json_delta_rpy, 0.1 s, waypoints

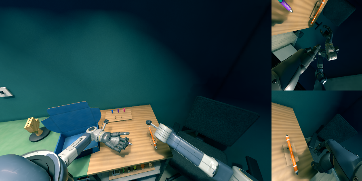R 508 -54 886, 0 0 -100, 91 -42 0, 29, tips 15 25 124, 24 69 126, 6 69 125, -10 40 66, -21 39 60. L 360 185 1017, -10 -66 74, -7 75 66, 0, tips 66 -95 80, 23 -80 105, 4 -84 111, -13 -78 106, -31 -68 91. Base. Head 18 33. Camera 119 29 1505, 80 25 -55, 31 -95 0

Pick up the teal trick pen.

{"right": {"position": {"x": 0.0, "y": 0.1, "z": 0.3}, "rotation": {"roll": 0.0, "pitch": -0.2, "yaw": 0.1}, "thumb": {"thumb_x": 0.1, "thumb_y": -0.2, "thumb_z": 0.0}, "index": {"index_x": 0.1, "index_y": -0.4, "index_z": -0.1}, "middle": {"middle_x": 0.0, "middle_y": -0.2, "middle_z": 0.0}, "ring": {"ring_x": -0.1, "ring_y": 0.1, "ring_z": -1.5}, "little": {"little_x": 0.6, "little_y": 0.0, "little_z": 0.2}}, "left": {"position": {"x": 0.6, "y": -0.3, "z": -1.0}, "thumb": {"thumb_x": -0.3, "thumb_y": -0.8, "thumb_z": -0.6}, "index": {"index_x": -0.1, "index_y": -0.1, "index_z": 0.3}, "middle": {"middle_x": 0.0, "middle_y": 0.1, "middle_z": 0.0}, "ring": {"ring_x": 0.0, "ring_y": 0.2, "ring_z": 0.0}, "little": {"little_x": 0.0, "little_y": 0.1, "little_z": 0.0}}, "base": {"forward": -10.9, "left": 6.6, "turn_left": 9.4}}
